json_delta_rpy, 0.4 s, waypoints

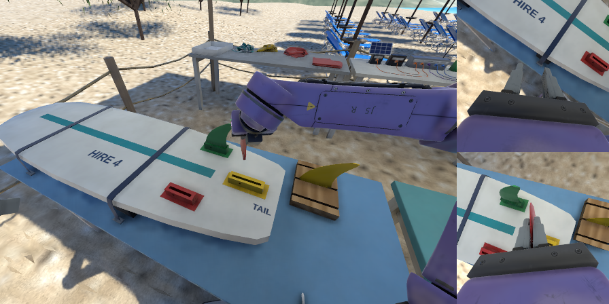R 504 -108 301, 64 -4 -76, -6 -100 1, 9. L 350 411 288, 64 -5 -77, -8 -100 0, 40. Base. Head -7 42. Camera 133 -10 578, 73 -9 -67, -12 -99 0

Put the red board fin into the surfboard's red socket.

{"right": {"position": {"x": -30.6, "y": 83.9, "z": 1.0}, "rotation": {"roll": 0.4, "pitch": 0.3, "yaw": 28.2}, "grip": 0.00}, "left": {"position": {"x": 0.0, "y": 0.1, "z": 0.0}}}
